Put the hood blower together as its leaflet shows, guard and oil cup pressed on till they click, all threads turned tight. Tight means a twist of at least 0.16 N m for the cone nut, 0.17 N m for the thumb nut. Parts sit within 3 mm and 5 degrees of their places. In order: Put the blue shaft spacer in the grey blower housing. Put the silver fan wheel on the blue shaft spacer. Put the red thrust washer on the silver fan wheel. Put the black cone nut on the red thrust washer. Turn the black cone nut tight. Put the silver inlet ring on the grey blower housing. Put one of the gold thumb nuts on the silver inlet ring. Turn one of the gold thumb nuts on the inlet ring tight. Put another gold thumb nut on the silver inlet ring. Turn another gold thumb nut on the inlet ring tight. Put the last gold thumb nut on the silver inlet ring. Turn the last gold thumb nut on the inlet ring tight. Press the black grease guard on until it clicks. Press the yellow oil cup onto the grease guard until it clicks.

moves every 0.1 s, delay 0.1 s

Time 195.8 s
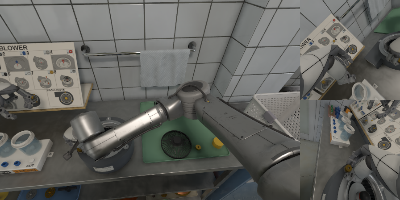C544 R426640324500600499413500549030t515527635i525574635m507574635r489544570e536580333 L380599339500600500474500403040t514478634i525421635m507421635r489457571e347528232

R501499499500496500500
R501498499500481500500
R501498499500466500500e504468510
R501498500500459500500
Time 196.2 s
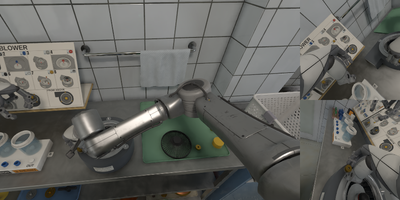C544 R426640324500600499408501538030t515527635i526574635m507574635r489544571e537578334 L380599339500600500474500403040t514478634i525421635m507421635r489457571e347528232

R501498500500459500500t501503500i500498500m500498500
R501498501499463501500t501505500i500495500m500495500
R500499502499467501500t501504500m500495500e482475497
R500498500500474501500t500503500i500495500m500495500
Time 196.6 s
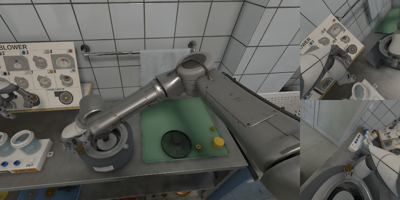C544 R426639324501600500402501480023t516532634i526571635m507572635r489544571e532557337 L380598339500600500474500403040t514478634i525421635m507421635r489457571e347528232

R501498498499485501500t500498500i500499500m500495500e497517498
Rm500497500
Rt501507499i499497499m500498499r500500499
Rt501513497i499493498m500495497r500500497
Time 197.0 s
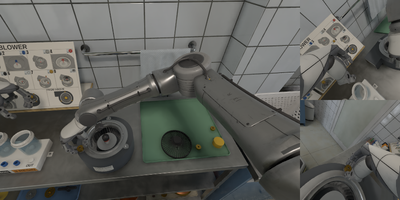C544 R426639324500600499410499456020t516532634i526569636m507567636r489544571e531559336 L380598339500600500474500403040t514478634i525421635m507421635r489457571e347528232

Rt502518494i499491497m499493496
Rt502517494r500500497
R501499499501507500500t502524491i498487496m499489495r500500497e499499500
R502499499501521499500t503532486i497483494m500486493r500500497e507499502
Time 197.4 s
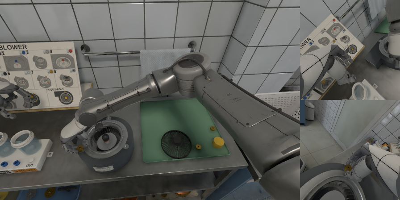C544 R426639324500600499410500456017t516534634i526568635m506566635r489544568e531559336 L380598339500600500474500403040t514478634i525421635m507421635r489457571e347528232

R502499498500532499500t503533486i497482494r500500497
R502499497500538500500t503532486m500488495r500501497e516532500
R502499497500541501500t503533486r500501497
R501499499501543501500t503533486m499486494r500501497
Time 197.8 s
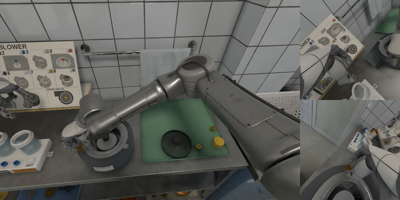C544 R426639324502600499401502489015t516535634i527568635m507565634r489544565e536563336 L380598339500600500474500403040t514478634i525421635m507421635r489457571e347527232

R501499500501541501500t503533486m499484493
R501499501501526501500t503533485i496485494r500501498
R501499501501510500500t504533485
Rt504533486m499482492r500501499
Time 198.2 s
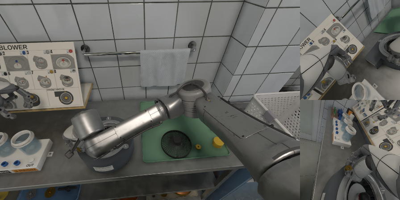C544 R426639323500600499412500547015t516535634i527565635m507568635r489545561e536580333 L380598339500600500474500403040t514478634i525421635m507421635r489457571e347528232

Rt504533485i496487495
R502499503t502526490i497491496m499486494
Rt501509497i499497499m500495498
Rt500499500i501500500m501500500
Ri500501500m501501500
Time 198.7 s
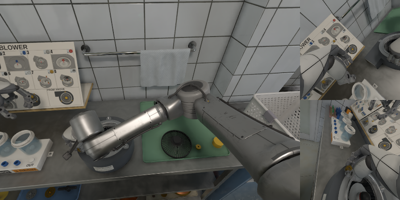C544 R426639323500600499412500548015t516535634i527565635m506568635r489546560e535580333 L380598339500600500474500403040t514478634i525421635m507421635r489457571e347528233

Rm500501500
Rt500501500i499500500
Rt500499499i500502499m500503500
Rt499495500i499505500m500505500r500499503
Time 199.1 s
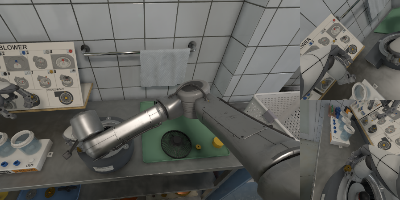C544 R426639324500600499413500549021t515531634i527568635m507569635r489546560e535580333 L380598339500600500474500403040t514478634i525421635m507421635r489457571e347528232

Ri499506500m500504500r500499506
R501498499t500498500i499504501m500501500r500499506
R502492499500502500500t500499500i499503500m500501500r500499506
R504485501500504500500r500499505
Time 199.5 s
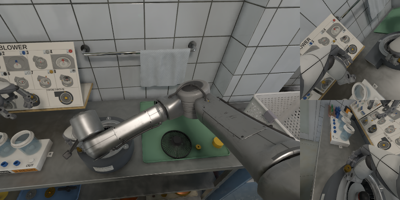C544 R426639324500600500413500549030t515527634i526573635m507574635r489545566e535580333 L380598339500600500474500403040t514478634i525421635m507421635r489457571e347528232

R515484506500506500500r500499504e510490505
R528488512500508500500e522492507
R539493517500508500500e534496507
R547498520500508500500e542500505
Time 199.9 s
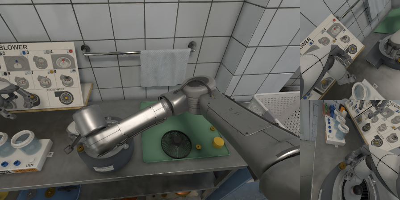C544 R433633327500600500418500557031t515527634i526575635m507574636r489544571e541577335 L380598339500600500474500403040t514478634i525421635m507421635r489457571e347528232

R551499520500509500500e546500503
R552500518500509499500e546499501
R552501516500508499500e547499498
R553503515500508499500e547500495
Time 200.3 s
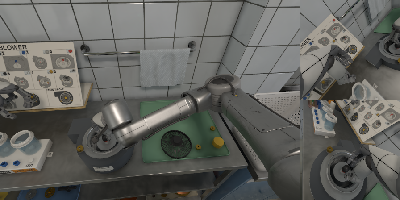C544 R454633335499600500426500567031t515527634i526575635m507574636r489544571e561576336 L380598339500600500474500403040t514478634i525421635m507421635r489457571e346528232

R554505513500509499500e548500492
R554506511500509499500e547501489
R553508509499508500500e546502486
R553510507500508500500e546502483
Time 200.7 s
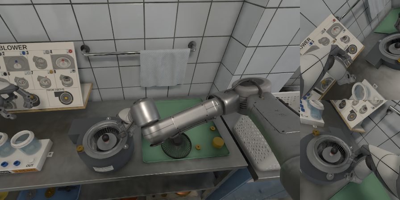C544 R474634341500600500434500575031t515527634i526575635m507574636r489544571e582577332 L380598339500600500474500403040t514478634i525421635m507421635r489457571e346528232

R553510505500508499500
R553511503500508499500
R554512501500509499500
R554511499500509499500e541497474
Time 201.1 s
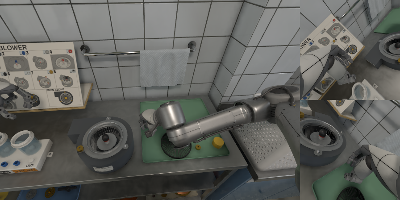C544 R497639344500600500444500583031t515527634i526575635m507574636r489544571e603578323 L380598339500600500474500403040t514478634i525421635m507421635r489457571e346528232

R553510498500508500500e540493472
R553510496500508500500
R554511493500508500500
R553511492500509499500
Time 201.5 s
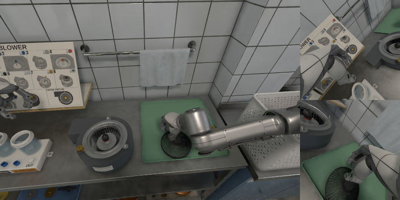C544 R523644343500600500456500590031t515527634i526575635m507574636r489544571e621577309 L379598339500600500474500403040t514478634i525421635m507421635r489457571e346528232

R553511491499509499500e532488465
R551512489500508500500e529485465
R544512489500508500500e523489469
R535510490500508500500
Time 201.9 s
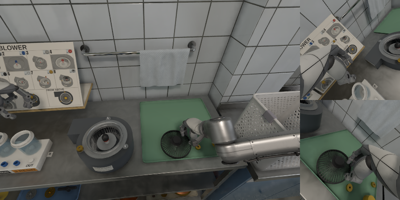C544 R545649340500600500468500595031t515527634i526575635m507574636r489544571e636572293 L379598339500600500474500403040t514478634i525421635m507421635r489457571e346528232

R525507493500507500500
R517504495500506499500
R509502497
R503500498500501500500
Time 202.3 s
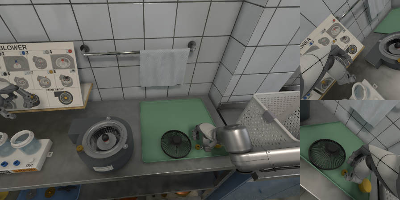C544 R557653336500600500479500598031t515527634i526575635m507574636r489544571e641570284 L379598339500600500474500403040t514478634i525421635m507421635r489457571e346528232

hold
hold
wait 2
R500500500
R499500500
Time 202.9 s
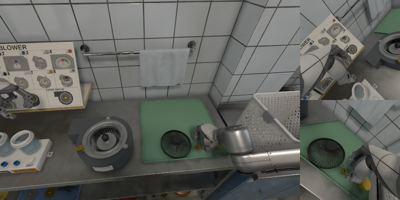C544 R558653336500600500479500598031t515527634i526575635m507574636r489544571e642570284 L379598339500600500474500403040t514478634i525421635m507421635r489457571e346528232

hold
hold
hold
R501503498
R502508498
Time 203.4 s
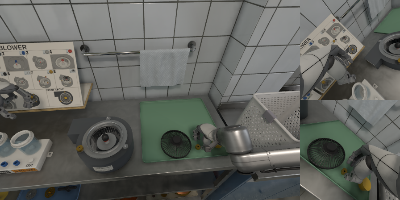C544 R558653336500600500479500598031t515527634i526575635m507574636r489544571e642570284 L379598339500600500474500403040t514478634i525421635m507421635r489457571e346528232

R502514498
R501517499
R500514499
R500510499
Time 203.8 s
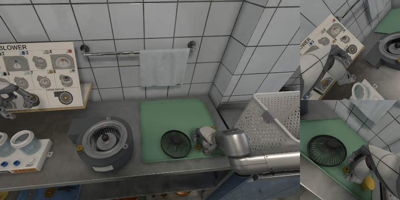C544 R558658336500600500479500598031t515527634i526575635m507574636r489544571e641574284 L379598339500600500474500403040t514478634i525421635m507421635r489457571e346528232

R500505499
hold
hold
Rt500501500m500498500
Rt501505500i500497500m500495499
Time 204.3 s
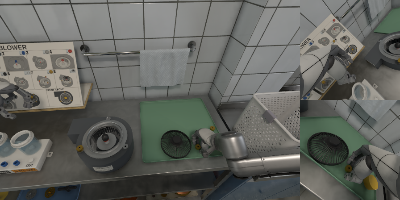C544 R558661336500600500479500598031t515527634i526575635m507574636r489544571e641576283 L379598339500600500474500403040t514478634i525421635m507421635r489457571e346528232

Rm500495499
Ri500497500m500495500
Rt501503500i500497500m500496500
Rt500503500i500497500m500496500
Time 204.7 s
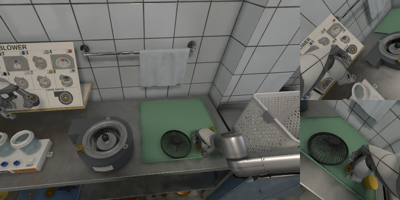C544 R558661336500600500479500598023t515531634i526572635m507570635r489544571e641576283 L379598339500600500474500403040t514478634i525421635m507421635r489457571e346528232

Rt500499500i500496500m500501500
hold
Ri500496501
Rt500504499i499500500m500497499
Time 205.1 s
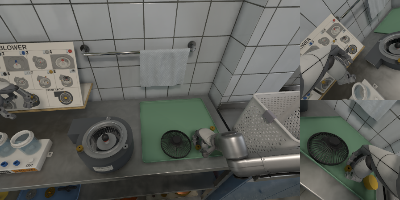C544 R558661336500600500479500598022t515531634i526568635m507569635r489544571e641576283 L379598339500600500474500403040t514478634i525421635m507421635r489457571e346528232

Rt501510498i499498499m500495498r500500498
Rt501509498r500500497
Rt500508499i500497499r500500497
Rt500508498i500495499m500495499r500500497
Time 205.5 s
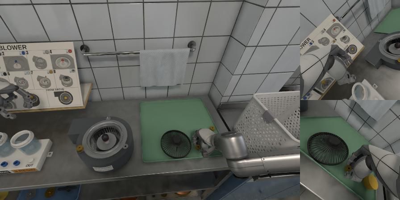C544 R558661336500600500479500598019t516533634i525568635m507568635r489544570e641576283 L379598339500600500474500403040t514478634i525421635m507421635r489457571e346528232

Rt500510497i499495498m500494498r500500497
Rt500511497r500500497
Rt500512497i499494499m499493498r500501497
Rt500512497i499494499r500501497
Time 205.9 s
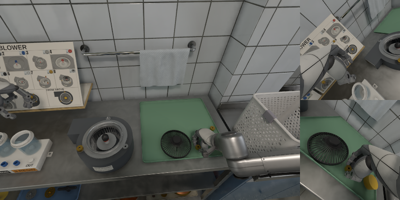C544 R558661336500600500479500598018t516533634i525568635m507567635r489544565e641576283 L379598339500600500474500403040t514478634i525421635m507421635r489457571e346528232

R501495499t500513497r500501497
R500490500t500513496m500493497r500501497
R495484501t500513496i499493498
R489480502500499500500t500514496r500501499e496490512
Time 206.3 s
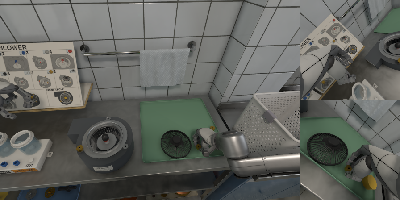C544 R558660336500600500479500598017t516534634i525568635m506567635r489545562e641575283 L379598339500600500474500403040t514478634i525421635m507421635r489457571e346528232

R480480504t500514496
R471480507t500514496
R467481508t500515496m500493497
R466483508500499500500t500515496
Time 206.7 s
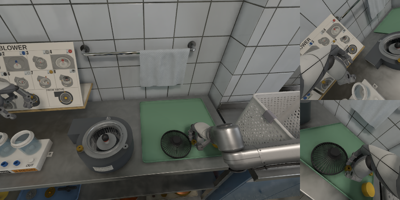C544 R550651338500600500479500598017t516534634i525567635m507567635r489546561e637574291 L379598339500600500474500403040t514478634i525421635m507421635r489457571e346528232

R466487508500497500500t500515496m500492497
R465490508500495500500t500516495i499492498e475506529
R464492508500493500500t500516495e474503529
R464493509500490500500t500516495e475501526
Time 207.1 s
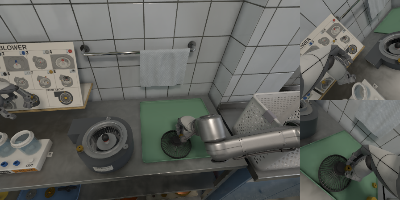C544 R534646342500600499475501597017t516534634i526567635m507567635r489546561e627578303 L379598339500600500474500403040t514478634i525421635m507421635r489457571e346528232

R464493509501486500500t500516495i499493497e476497524
R464492508501484501500t500516495e478496521
R464492508500482501500t500516495e478494520
R465493509500481501500t500516495e478491520
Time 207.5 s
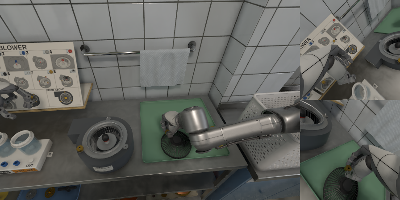C544 R518643346500600500456501590017t516534634i526567635m507567635r489546561e617577314 L379598339500600500474500403040t514478634i525421635m507421635r489457571e346528232

R465493509500481501500t500516495
R465492508500482501500t500516495
R465492508500482501500t499516495
R465492508500481501500t499516495m499491496
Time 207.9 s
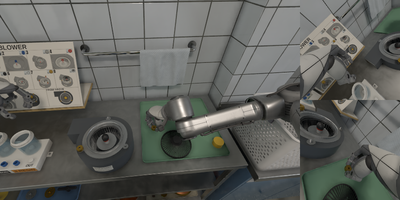C544 R502640351501600499433501574017t516534634i526567635m507567635r489546561e606573322 L379598339500600500474500403040t514478634i525421635m507421635r489457571e346528232

R465492509500481501500t499516495
R465492509500482501500t499516495e469479518
R465492509501482501500t499516495
R465492509501481501500t499516495m500492497
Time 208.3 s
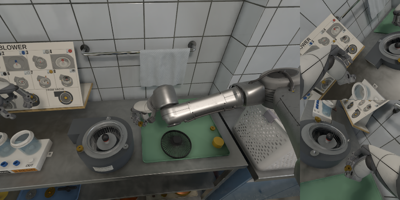C544 R486638355501600499415501552017t516534634i526567635m506566635r489546561e593565331 L380598339500600500474500403040t514478634i525421635m507421635r489457571e346528232

R465493508500481501500t499516495
R465492509500482501500t499516495
R465492509500482501500t499516495
R465492509500482500500t499516495
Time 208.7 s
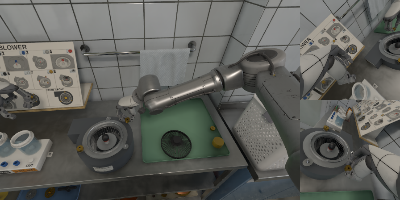C544 R470635359500600499403501526017t516534634i526567635m507567635r489546561e576555337 L380598339500600500474500403040t514478634i525421635m507421635r489457571e346528232

R466493509501482500500t499516495
R467494509501482500500t499516494
R472496506500482501500t499516494
R478498504500482501500t499516495
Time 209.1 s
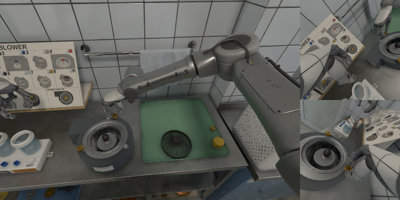C544 R455633364501600500400501498017t516534634i526567635m507567635r489546561e557548340 L380598339500600500474500403040t514478634i525421635m507421635r489457571e347528232

R485500503501484500500t499516495
R490500501500488500500t499516495
R496500499500494500500t499516495
Rt498516495
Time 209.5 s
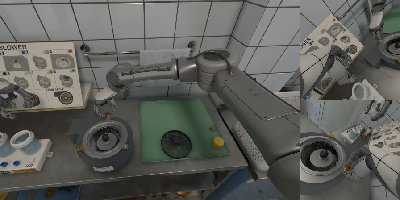C544 R447633365500600499403500475017t516534634i526567635m507567635r489546561e547558339 L380598339500600500474500403040t514478634i525421635m507421635r489457571e347528231

Rt498516495
Rt498516495
Rt498516495i499494498m500491496
Rt498516495
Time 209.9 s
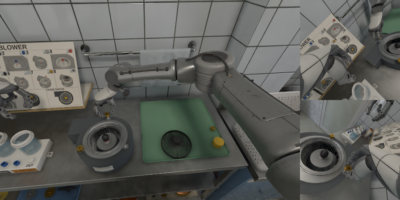C544 R446633365500600499404500474017t516534634i526567635m507567635r489546561e546558339 L380598339500600500474500403040t514478634i525421635m507421635r489457571e347528232

R501498499t498516495
Rt498516495
Rt498516495
Rt498516495
Rt498516495
Rt498516495
R501500499t498516495
R501503500t498516495
R501505500t498516495
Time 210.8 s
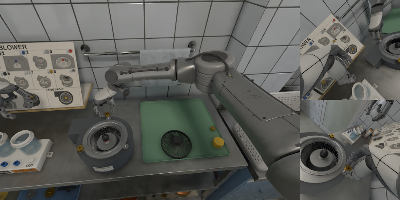C544 R446633365500600499404500474017t516534634i526567635m507566635r489546561e546558339 L380598339500600500474500403040t514478634i525421635m507421635r489457571e347528232

R502506500t498516495
R502506499t498516495i498494499
R501506499t498516495
R501506499t498516495
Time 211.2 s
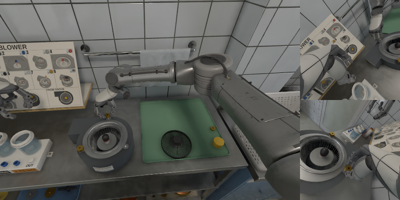C544 R447636366500600499404500474017t516534634i526567635m507566635r489546561e546560338 L380598339500600500474500403040t514478634i525421635m507421635r489457571e347528232

R501505499t498516495i499493498
R502503499t498516495
Rt498516495
Rt498516495
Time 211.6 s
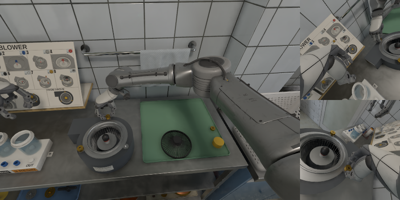C544 R446638366500600499404500474017t516534634i526568635m507566635r489546561e545562338 L380598339500600500474500403040t514478634i525421635m507421635r489457571e347528232

Rt498516495
Rt498516495
R502500499500505500500t498516495e497490501
R502500499500516500500t498516495e502475502
R502500500501523500500t498516495
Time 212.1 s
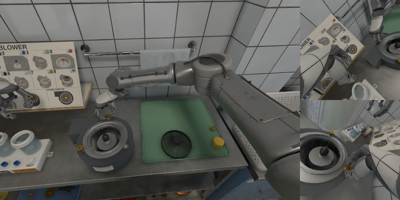C544 R446638366500600499402500480017t516534634i526567635m507566635r489546561e545560338 L380598339500600500474500403040t514478634i525421635m507421635r489457571e347528232

R502499500501525500500t498516495
R503499500500526500500t498516495
R503500499500524500500t498516495e499484499
R502500498500522500500t498516495
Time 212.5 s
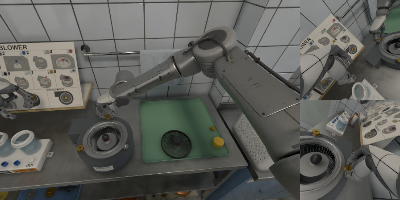C544 R447638366501600499401501517017t516534634i526568635m507566635r489546561e544544339 L380598339500600500474500403040t514478634i525421635m507421635r489457571e347528232

R503500498500522501500t498516495e519533503 Le499503502
R503500498500523501500t497515495
R502500498500528500500t497515495
R502500498501540500500t497515496
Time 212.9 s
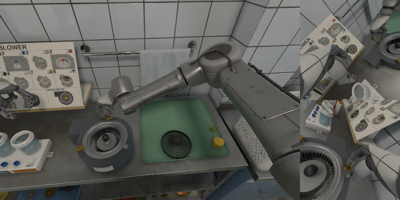C544 R447638365500600499413501550016t516535633i526568636m507567635r489546561e550553339 L380598339500600500474500403040t514478634i525421635m507421635r489457571e346528232

R502500498501551500500t497515496e483529496
R502499498501555500500t497515495
R501500498500555499500t497515495e456512492
R501500498500556499500t497515495e449507489
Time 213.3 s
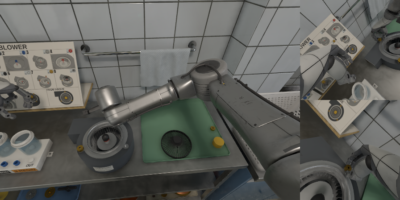C544 R447638365499600499470501595016t516535634i526568635m507567635r489546561e545565338 L380598339500600500474500403040t514478634i525421635m507421635r489457571e347528232

R502499498501547498500t498509497i499496499m499495498
R502499498501525498500t500502500i500499500m500499500
Rt500501500i500501500m500501500
R502499500500500499500t500499500i500501500
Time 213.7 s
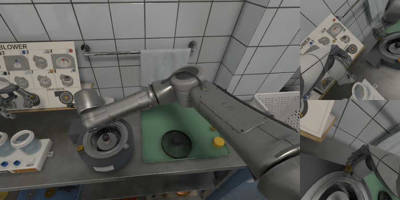C544 R447638365499600499523501597018t516533634i527568636m507567635r489546561e530568334 L380598339500600500474500403040t514478634i525421635m507421635r489457571e347528232

R501499501500490500500i500501500m500501500
R501498501500469500500i500501500m500502500e523490508
R501498500500453500500t500498499i500504500m500505500
R502497499500447501500t499496500i499504500m500505500r500498504e541485510
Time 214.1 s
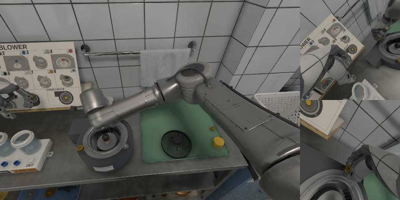C544 R447638366501600499492501600022t515531634i527570636m507569635r489546561e534566336 L380598339500600500474500403040t514478634i525421635m507421635r489457571e347528232

R502497499500445501500r500497507
R501497499499444501500r500498507e528480505
R500498499499449502500r500500506e514473503
R500497499499462502500r500500504
